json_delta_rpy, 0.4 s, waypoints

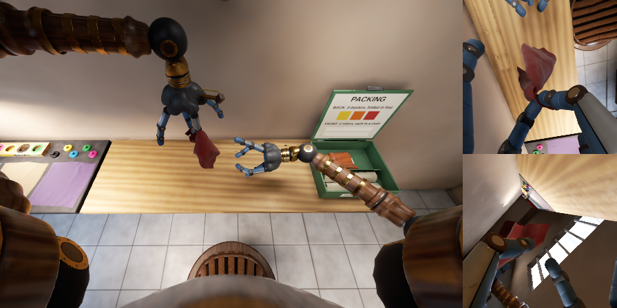R 519 -36 204, 0 98 -21, -100 0 0, 31, tips 0 -25 179, 146 0 158, 0 25 178, -146 0 157. L 533 136 403, 0 0 -100, -85 -53 0, 0, tips 0 11 175, 115 0 177, 0 -9 174, -116 0 177. Base. Head 0 56. Camera 108 -1 872, 56 0 -83, 0 -100 0

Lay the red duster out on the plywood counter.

{"right": {"position": {"x": -8.2, "y": 17.2, "z": -2.1}, "rotation": {"roll": 3.7, "pitch": 0.0, "yaw": 0.0}, "thumb": {"thumb_x": 0.0, "thumb_y": -0.8, "thumb_z": -0.3}, "index": {"index_x": 0.1, "index_y": 0.0, "index_z": -0.1}, "middle": {"middle_x": 0.0, "middle_y": 0.4, "middle_z": 0.1}, "ring": {"ring_x": 0.1, "ring_y": 0.0, "ring_z": 0.1}}, "left": {"position": {"x": 7.4, "y": -0.2, "z": 8.9}, "rotation": {"roll": 0.0, "pitch": -0.3, "yaw": -11.9}, "thumb": {"thumb_x": 0.0, "thumb_y": -13.5, "thumb_z": -8.9}, "index": {"index_x": -0.4, "index_y": 0.0, "index_z": 0.2}, "middle": {"middle_x": 0.2, "middle_y": 20.3, "middle_z": -13.9}, "ring": {"ring_x": -0.2, "ring_y": 0.0, "ring_z": 0.1}}, "base": {"forward": 0.1, "left": 0.0, "turn_left": 0.0}}
